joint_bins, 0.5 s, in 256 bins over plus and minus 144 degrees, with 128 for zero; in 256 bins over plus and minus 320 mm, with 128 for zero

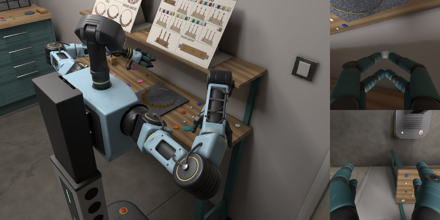R joints 66 110 -30 136 124 -108 -54, 251 -351 1071, 0 0 -100, 0 100 0, 112, tips 19 -66 131, 19 66 131, -19 66 131, -19 -66 131. L joints 37 92 -43 112 -84 22 82, 565 347 995, 81 -36 -46, 41 91 0, 9, tips 18 13 131, 19 -13 131, -19 -7 129, -19 7 129. Torso joints 637. Base. Camera -358 -785 1706, 55 60 -58, 74 -67 1

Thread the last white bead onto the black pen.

128 128 128 128 128 128 128 255 128 128 128 128 128 128 128 128 128 128 128 128 128 128 128 128 128 128 128 0 128 128 128 128 128 128 128 128 128 128 128 128 128 128 187 128
